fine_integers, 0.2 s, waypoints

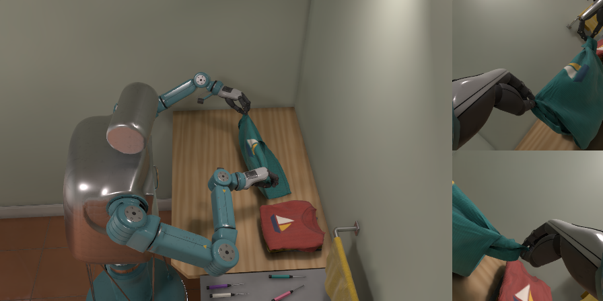R 571 26 936, 56 10 -82, 81 14 57, 2, tips 16 43 122, 22 60 125, 4 60 124. L 539 410 968, 50 -29 -82, -71 41 -57, 0, tips 15 -43 123, 21 -56 125, 4 -52 123. Base. Camera 241 -1049 2220, 11 70 -71, 99 -14 2
57083,2636,93607,17265,20464,6445,153,1552,4340,12168,2172,6010,12485,372,5977,12384,53933,40983,96751,-13695,23701,-7485,0,1507,-4319,12273,2108,-5552,12541,420,-5168,12343,0,0,0

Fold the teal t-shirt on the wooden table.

55036,2582,91491,17255,20658,6279,0,1712,5534,11650,2044,4882,12056,396,5590,12205,51529,41009,94133,-13552,23968,-7290,0,1740,-5870,11611,2006,-4260,12009,459,-4858,12192,-2,8,0
